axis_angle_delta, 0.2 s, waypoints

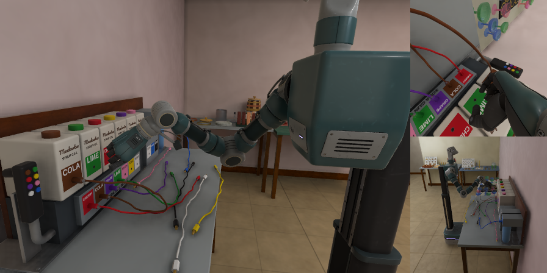R 622 -120 1036, 73 -43 -53, 24 89 -38, 17, tips 17 24 107, 17 69 107, 7 44 74, -10 41 64, -22 39 58. Base. Camera 265 538 1290, 10 -97 -23, -99 -11 3

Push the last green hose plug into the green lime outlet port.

position: -1.3 -4.9 -1.3; rotation: 0.44 -0.10 -0.89 7.9; gripper: 1.7; thumb: 0.0 0.0 0.0; index: 0.0 0.0 0.0; middle: 0.0 0.0 0.0; ring: 0.0 0.0 0.1; little: 0.1 0.0 0.2
base: 0.0 0.0 0.0
